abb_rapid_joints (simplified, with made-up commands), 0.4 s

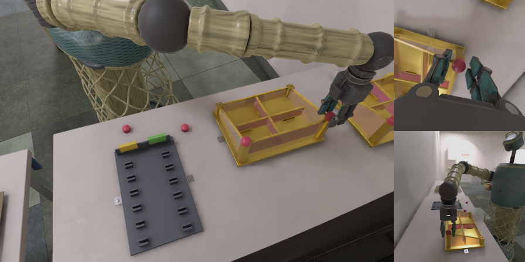R joints 104 -1 63 53 -63 -78 -13, 926 143 133, 1 0 -100, 87 -50 1, 42. Torso joints 652. Base. Camera 953 -491 736, -40 42 -82, 74 68 -1
MoveAbsJ [104.3,-0.7,63.4,52.8,-62.5,-78.3,-13.0], v10, fine, tool0;
g_MoveTo 41.7;
Set_torso [652.4];
Set_base [0.0,0.0,0.0];

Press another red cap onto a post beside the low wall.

MoveAbsJ [104.4,-0.7,63.4,52.9,-62.5,-78.2,-12.9], v10, fine, tool0;
g_MoveTo 41.1;
